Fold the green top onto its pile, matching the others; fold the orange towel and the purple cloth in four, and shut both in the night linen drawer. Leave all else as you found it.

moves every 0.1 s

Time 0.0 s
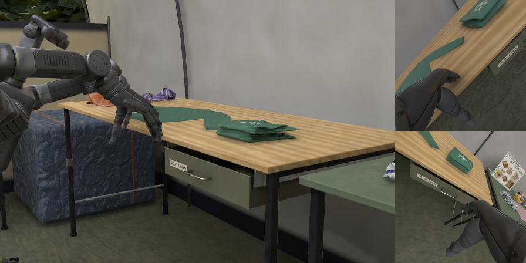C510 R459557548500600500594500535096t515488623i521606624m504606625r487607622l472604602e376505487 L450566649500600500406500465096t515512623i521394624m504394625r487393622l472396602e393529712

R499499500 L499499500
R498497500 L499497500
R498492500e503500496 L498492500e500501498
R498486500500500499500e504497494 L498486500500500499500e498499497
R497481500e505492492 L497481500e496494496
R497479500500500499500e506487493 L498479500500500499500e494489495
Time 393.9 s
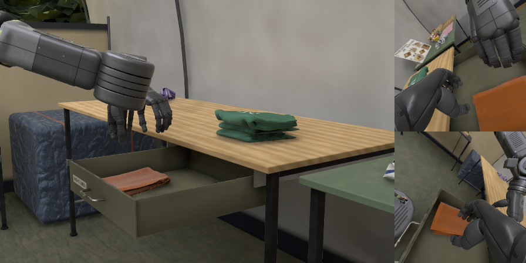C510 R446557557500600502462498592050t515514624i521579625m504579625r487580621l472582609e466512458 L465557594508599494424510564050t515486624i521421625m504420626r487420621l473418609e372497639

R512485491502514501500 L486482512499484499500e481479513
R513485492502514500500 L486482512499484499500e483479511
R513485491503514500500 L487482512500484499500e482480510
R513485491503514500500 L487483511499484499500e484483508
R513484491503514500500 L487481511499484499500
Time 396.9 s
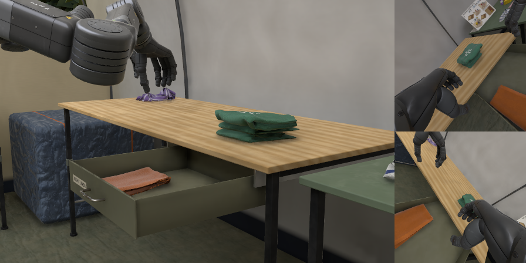C510 R471522553508598516545482588050t515514624i521579625m504580625r487580621l472582609e458499448 L444519613517598504403517481050t515486624i521421625m504420626r487420621l473418609e344486646

R499486500e493492502 L499486499e499503491
Re494499503 L499494499e500510492
Le500510495
hold
R500497499500500500500
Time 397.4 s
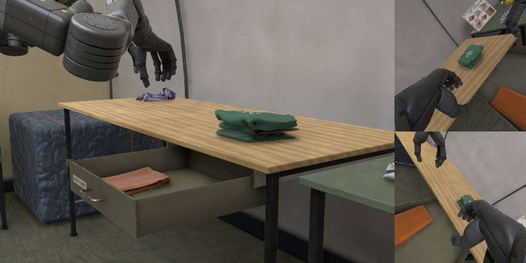C510 R471518553508598516545482588050t515514624i521579625m504580625r487580621l472582609e456497449 L444515613517598504403517481050t515486624i521421625m504420626r487420621l473418609e344489643

hold
R499498499
B500502500
L499499500 B501509500
B502518500
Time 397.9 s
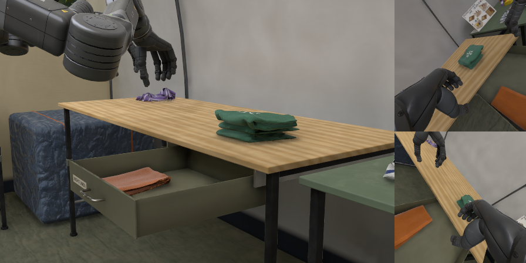C510 R471517553508598516545482588050t515514624i521579625m504580625r487580621l472582609e455497450 L444514613517598504403517481050t515486624i521421625m504420626r487420621l473418609e344489644

B504528500
B505537500
B506546500
B506553500
B507558500
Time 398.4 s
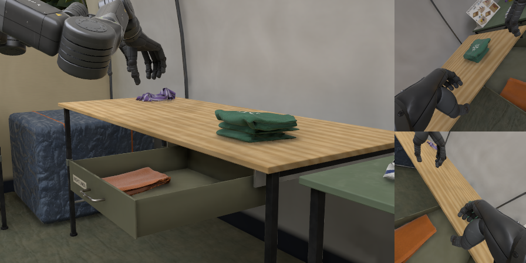C510 R463517570508598516545483588050t515514624i521579625m504580625r487580621l472582609e447497469 L436515630517598504403518481050t515486624i521421625m504420626r487420621l473418609e334489663

B508563500
B508565500
B508566500
B508567500
B508566500
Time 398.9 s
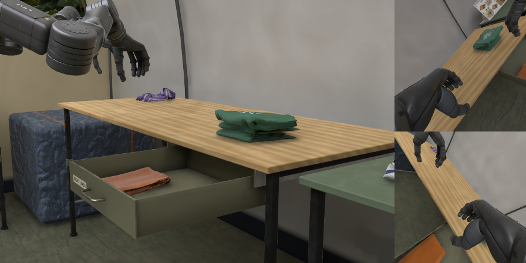C510 R447517604508598515545483588050t515514624i521579625m504580625r487580621l472582609e431497499 L420515663517598504403517481050t515486624i521421625m504420626r487420621l473418609e320489694

B508562500
B507557500
B506551500
B505544500
B505537500
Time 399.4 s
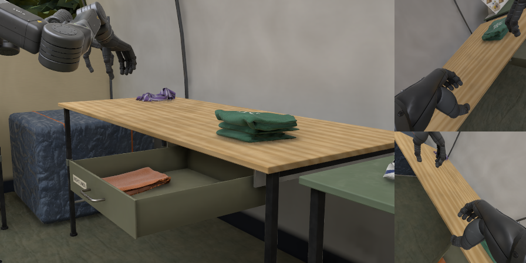C510 R434517630508599515545483588050t515514624i521579625m504580625r487580621l472582609e419497526 L407515690517598504403518481050t515486624i521421625m504420626r487420621l473418609e307489720

B504528500
B502518500
B501509500
B502504500
B504507500
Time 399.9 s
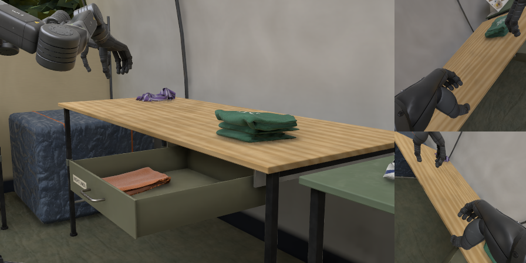C510 R430517638508598515545483588050t515514624i521579625m504580625r487580621l472582609e415497534 L403514698517598504403518481050t515486624i521421625m504420626r487420621l473418609e303489728

B508513500
B512521500
B516527500
B518533500
B522538500
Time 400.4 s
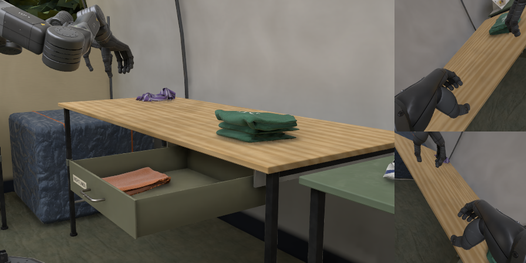C510 R429517651508598515545483588050t515514624i521579625m504580625r487580621l472582609e414497547 L402514711517598504403518481050t515486624i521421625m504420626r487420621l473418609e302489742

B525543500
B528548500
B530552500
B532556500
B533558500
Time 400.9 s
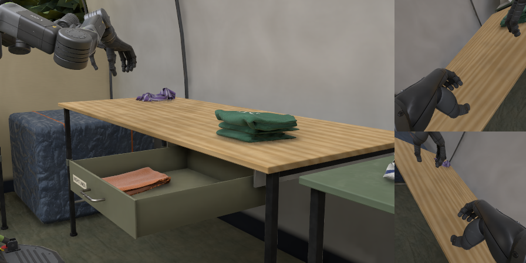C510 R428517677508598516545482588050t515514624i521579625m504580625r487580621l472582609e413497577 L401514737517598504403518481050t515486624i521421625m504420626r487420621l473418609e301489771

B534560500
B536562500
B537564500
B537565500
B537565500
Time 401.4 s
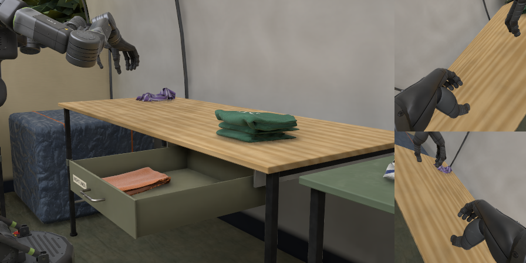C510 R426517719508598516545483588050t515514624i521579625m504580625r487580621l472582609e411497615 L399514779517598504403518481050t515486624i521421625m504420626r487420621l473418609e299489810

B536563500
B536562500
B534559500
B533557500
B531553499
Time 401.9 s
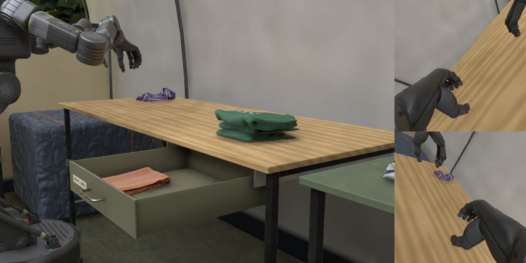C510 R424517753508598515545483588050t515514624i521579625m504580625r487580621l472582609e409497652 L397515813517598504403518481050t515486624i521421625m504420626r487420621l473418609e297489847

B529550499
B526545500
B523540500
B521536500
B517530500
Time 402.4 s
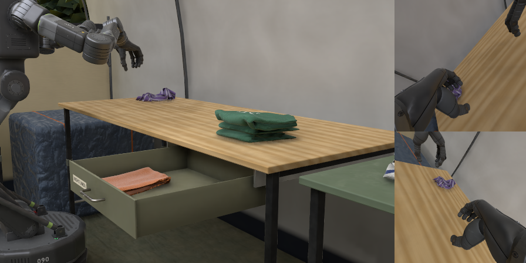C510 R423517783508598515545483588050t515514624i521579625m504580625r487580621l472582609e407497679 L396515843517598504403518481050t515486624i521421625m504420626r487420621l473418609e296489874

B513523500
B510518500
B507511500
B503505500
hold
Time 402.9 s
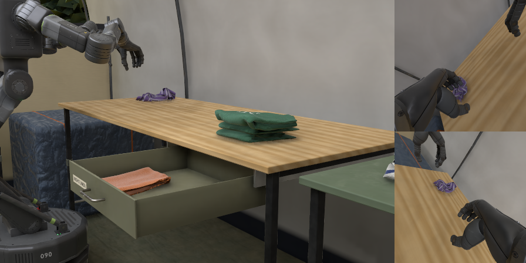C510 R422517793508599515545483588050t515514624i521579625m504580625r487580621l472582609e407497688 L395515853517598504403518481050t515486624i521421625m504420626r487420621l473418609e296489883

hold
hold
hold
hold
hold
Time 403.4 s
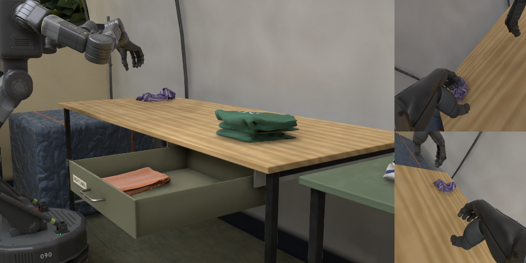C510 R423517793508598515545483588050t515514624i521579625m504580625r487580621l472582609e407497688 L396515853517598504403518481050t515486624i521421625m504420626r487420621l473418609e296489883

hold
hold
L502506509502506500500t500494500i500505500m500505500r500505500l500505500
L506514519505512501500
L507518525506515501500t500494500i500505500m500505500r500505500l500505500
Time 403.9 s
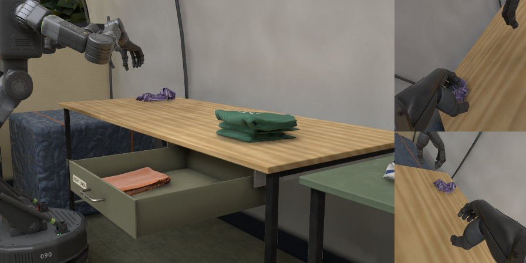C510 R423517793508598515545483588050t515514624i521579625m504580625r487580621l472582609e407497688 L397518856517598506402517490042t515481624i521425625m504424626r487424621l473422609e294489884

L507517524506515500500t500496500i500504500m500505500r500505500l500505500
L507517524506515500500t500496500i500504500m500505500r500505500l500505500
L507517523506515501500i500502500m500501500
L507516523506515501500t501485497i500508499m500504499
L507517522506515501500t500498500i500501500m500502500
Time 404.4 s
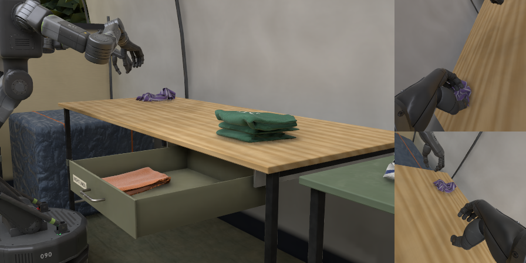C510 R423517793508598515545483588050t515514624i521579625m504580625r487580621l472582609e407497688 L401528870517598512403515521023t516470623i521433625m504431625r487430621l473428609e293488884

L507520520507514500500t500490498i500505499m500505499
L507521518509514499500t499506501i500497500m500499500
L506523516509514498500t499506501i500498501
L506523516509514498500
L507524516509513498500
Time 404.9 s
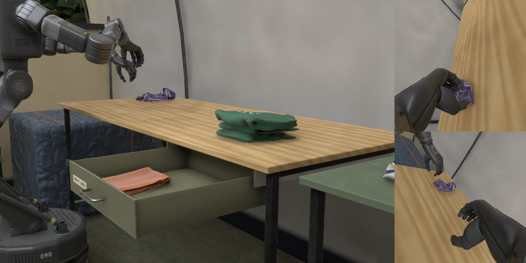C510 R423517793508598515545483588050t515514624i521579625m504580625r487580621l472582609e407497688 L405540880523595521412511546029t515475624i521431626m504430625r488430621l473428609e296491882

L507523517510513498500
L507523517510514499500
L506522515509513499500
L504514509506509499500
hold
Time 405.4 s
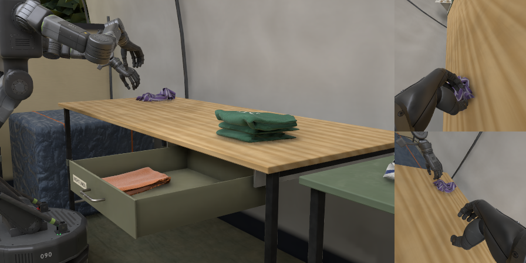C510 R423517793508598515545483588050t515514624i521579625m504580625r487580621l472582609e407497688 L409550888529591528423505563030t515475624i521431626m504430625r487430621l473428609e302496878

hold
hold
hold
Lt500497500i500504500m500502500r500502500l500503500
L500501500500501500500t500494500i500506500m500505500r500504500l500505500
L500503501500502500500r500504500l500505500
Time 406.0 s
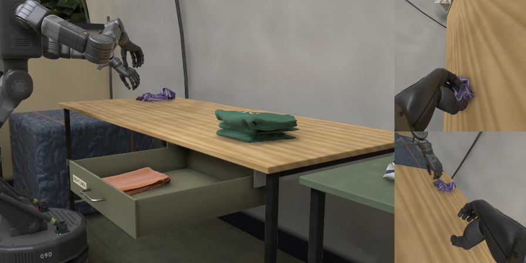C510 R423517793508598515545483588050t515514624i521579625m504580625r487580621l472582609e407497688 L409550888530591528423505564024t515473624i521434626m504432625r488432621l473431609e302496878

L500505500500502501500m500505500r500504500l500504500
L500505500501502501500t501495499i500504499m500501500r500503500
L500505500501503500500t500499500i500501500
L499505501501503500500m500501500
L499505501501503500500
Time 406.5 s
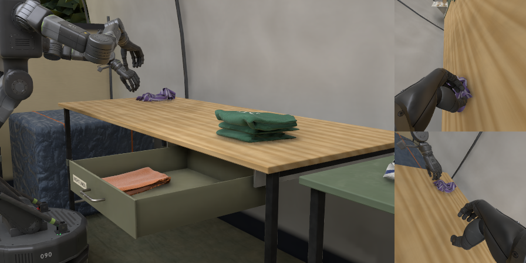C510 R423517793508598515545483588050t515514624i521579625m504580625r487580621l472582609e407497688 L409553888530591528426504567016t515468624i521438626m504436625r488437621l473435609e304497877

L500504501t500501500i500499500
L500504500500502501500
L500504500500503501500
L500504500501503501500
L500505501501503500500
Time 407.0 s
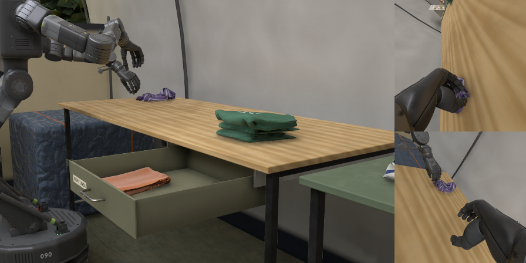C510 R423517793508598515545483588050t515514624i521579625m504580625r487580621l472582609e407497688 L410556889530591527429502571017t515469624i521437626m504437625r488437621l473435609e306498876

L500505501501503500500
L500505500
L500504500501502501500
L499504501501503501500
L500504501
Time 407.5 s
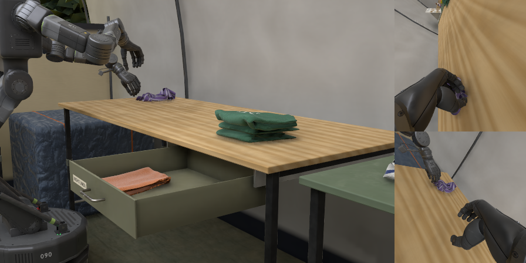C510 R423517793508598515545483588050t515514624i521579625m504580625r487580621l472582609e407497688 L410559889530591527433500574017t515469624i521437626m504437625r488437621l473435609e309499874

L500505500500502500500
L501504500500503500500
L501504502
L502503503500502500500
L502503502
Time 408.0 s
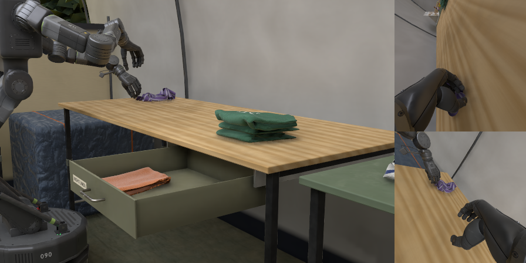C510 R423517793508598515545483588050t515514624i521579625m504580625r487580621l472582609e407497688 L411562890531591526436500576017t515469624i521437626m504437625r488437621l473435609e312500872

L503502502500502500500
L503503502
L503503502501502500500
L502503501
L503502501500502500500
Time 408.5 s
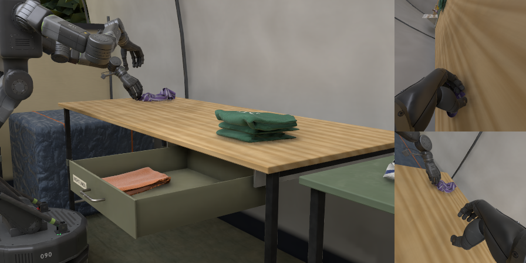C510 R423517793508598515545483588050t515514624i521579625m504580625r487580621l472582609e407497688 L413564891532591525438500578017t515469624i521437626m504437625r488437621l473435609e317500869

L504502502
L505500502
L504499502
L504499503
L504500503
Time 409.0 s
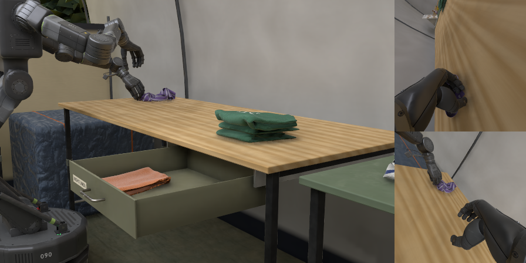C510 R423517793508598515545483588050t515514624i521579625m504580625r487580621l472582609e407497688 L415565892532591525439500579017t515469624i521437626m504437625r488437621l473435609e324498865

L505500503
L505500502
L503500500e522488483
Le514492488
L499500500501499500500
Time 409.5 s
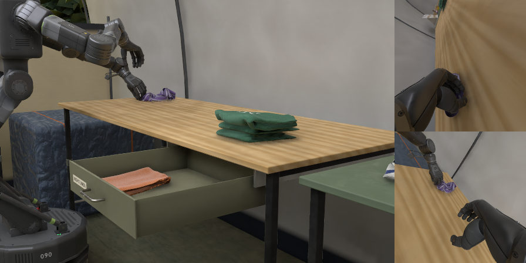C510 R423517792508598515545483588050t515514624i521579625m504580625r487580621l472582609e407497688 L418565893532591525439500579016t515469624i521438625m504437625r488437621l473435609e335493857

Le504498496
Li501498500
L498500500500500500500
hold
hold
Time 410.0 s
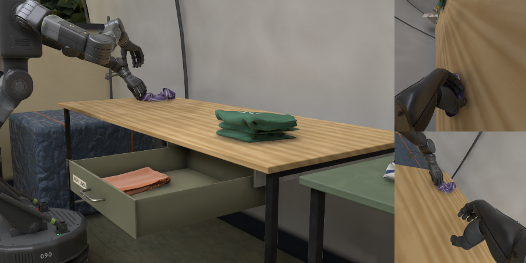C510 R423517793508598515545483588050t515514624i521579625m504580625r487580621l472582609e407497688 L418565893532591525438500579017t515469624i521438625m504437625r488437621l473435609e335492857

L499494503500497501500t500503500i500496501m500497500r500497500l500497500e482508516
L497490501499494501500i500494501m500496500l500496500
L495486499499492501500t500503500i500496500r500497500
L494486495498492501500i500499500
L496484495498492501500i500501500
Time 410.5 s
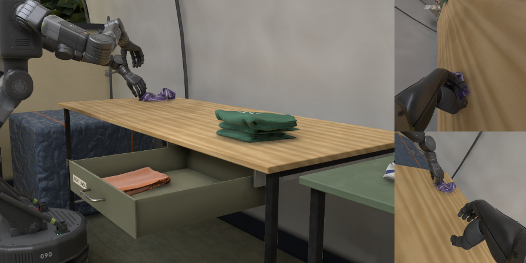C510 R422517793508598515545483588050t515514624i521579625m504580625r487580621l472582609e407497688 L417561893528592527431500572025t515472624i521432625m504433625r488433621l473431609e322496868

L498485497498491502500
L499485499497490502500
L499486499497491502500
L499490499498494501500
hold
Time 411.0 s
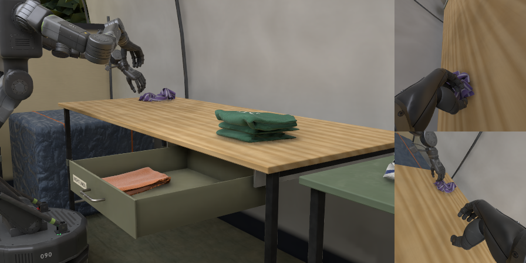C510 R423517793508598515545483588050t515514624i521579625m504580625r487580621l472582609e407497688 L416555893521594527421500561024t515473624i521433626m504433625r487433621l473431609e317494872

hold
hold
L502502502501500500500
L506505504502499499500
L509506504502499498500
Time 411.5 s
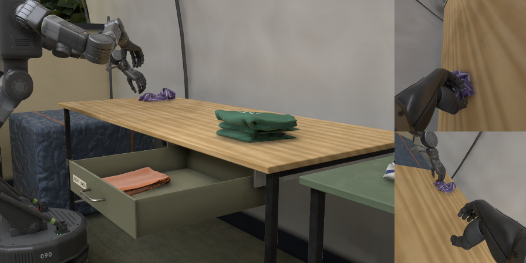C510 R423517793508598515545483588050t515514624i521579625m504580625r487580621l472582609e407497688 L417556894521594528420500560024t515473624i521433626m504433625r488433621l473431609e319494871

L508507503502500498500
L504510502
L501512501
L499514500
L499513500
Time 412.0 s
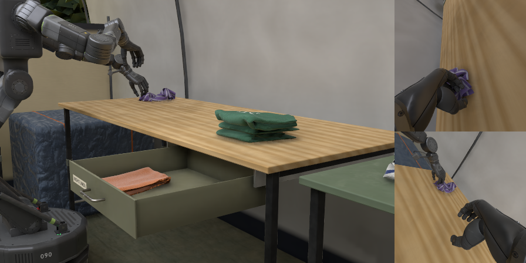C510 R423517793508598515545483588050t515514624i521579625m504580625r487580621l472582609e407497688 L420562895522593529420500560024t515473624i521433626m504433625r487433621l473431609e324496866

L499508499
hold
L499499500
hold
hold
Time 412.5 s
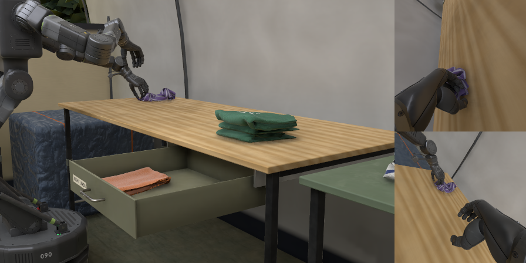C510 R423517793508598515545483588050t515514624i521579625m504580625r487580621l472582609e407497688 L420564895522593530420500560024t515473624i521433626m504433625r488433621l473431609e326497864

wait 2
Lt500498500i500504500m500502500r500502500l500502500
Lt500495500i500506500m500505500r500504500l500505500
Li500506500r500504500
Lt500496500i500506500m500505500r500504500l500505500
Lt500496500i500506500m500505500r500504500l500505500
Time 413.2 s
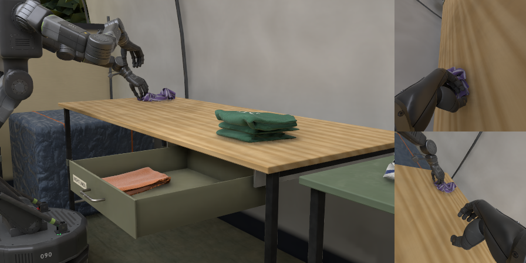C510 R423517793508598515545483588050t515514624i521579625m504580625r487580621l472582609e407497688 L420564895522593530420500560013t515468624i521440626m504439625r488437621l473436609e326497864

Lt500496500i500507499m500505500r500505500l500505500
Lt500496500i500507499m500505500r500505500l500505500
Lt500496500i500506500m500505500r500505500l500505500
Lt500496500i500504500m500505500r500505500l500505500
Lt500496500i500505499m500505500r500505500l500505500
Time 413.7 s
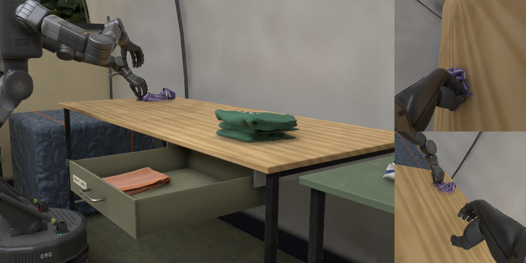C510 R423517793508598515545483588050t515514624i521579625m504580625r487580621l472582609e407497688 L420564895522593530420500560000t515462624i522449626m504446625r487444621l473444609e326497864

Lt500495500m500505500r500505500l500505500
L499499499t500494500m500505500r500505500l500505500
Lt500493499r500505500
Lt500493499
Lt501489496i498507497m500503498
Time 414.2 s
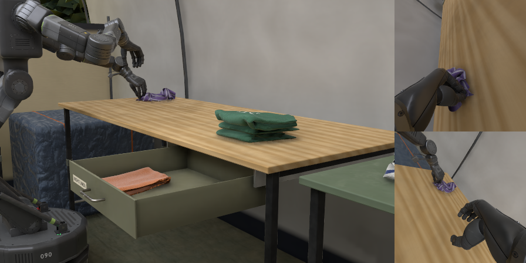C510 R423517793508598515545483588050t515514624i521579625m504580625r487580621l472582609e407497688 L420564895522593530420500560000t514460625i522450626m504452626r487452622l473451609e326497864

Lt504472487i497516493m501508495
Lt506459476i496524488m501512493
Lt507458473i496526486m501513493
hold
Lt508462475m501513492
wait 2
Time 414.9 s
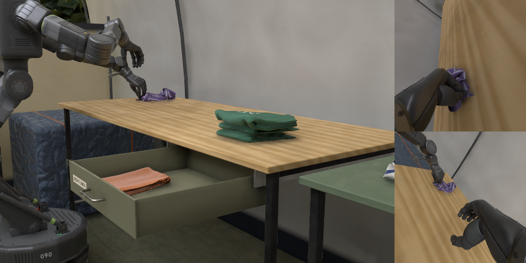C510 R423517793508598515545483588050t515514624i521579625m504580625r487580621l472582609e407497688 L420564895522593530420500560000t513453623i522453625m504452626r487453622l473451609e326497864

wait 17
L498498500
L497493500500499500500
L496489499499499501500
L496487498499499501500
L496486498499498501500e491493511
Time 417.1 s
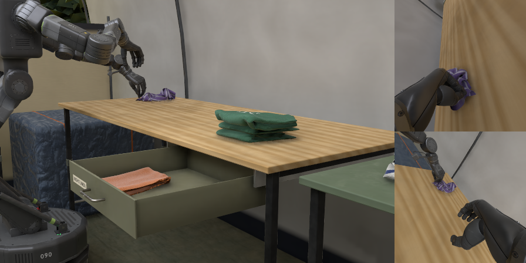C510 R423517793508598515545483588050t515514624i521579625m504580625r487580621l472582609e407497688 L419561895521593529420500559000t513453623i522453625m504452626r487453622l473451609e323496867

L495486499e491492511
L495487499499499500500t502504502i499499500m500499500r500498500l500499500
L496492499499499500500i499497501m500498500r500496500l500496500
hold
Lt502497499i499503499m500500499
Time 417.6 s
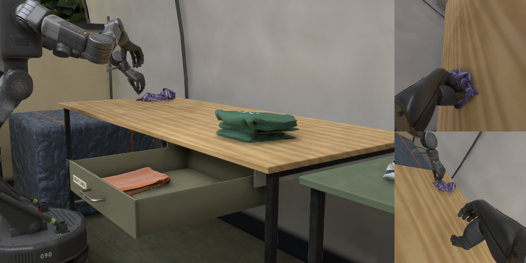C510 R423517793508598515545483588050t515514624i521579625m504580625r487580621l472582609e407497688 L417557894520594528418500558000t514456625i521448626m504450626r487450622l473448609e319493871

Lt502495498
Lt502495498i500505498m501501499
Lt502495498
Lt501497499i500503499
Lt501499499i500502499m500501500
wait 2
Lt500498499
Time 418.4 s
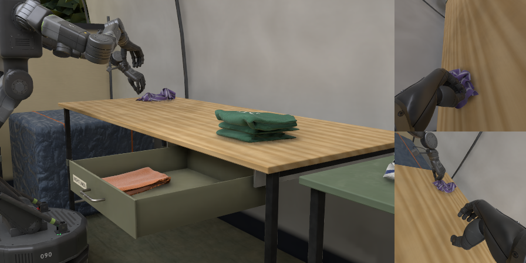C510 R423517793508598515545483588050t515514624i521579625m504580625r487580621l472582609e407497688 L417557894520594528418500558000t514456624i522448626m504450626r487449622l473447609e319493871

hold
L499498500498496500500t500501500i500499500m499498500r500497500l499498500
L499497500496489500500t500510501i501492501m499490501r500491500l498491501
L499496500495485501500t500517501i500483502m500488501r500489500l499486500
L499495500495484500500t500517500i499484500m500486499r500487500l501487500
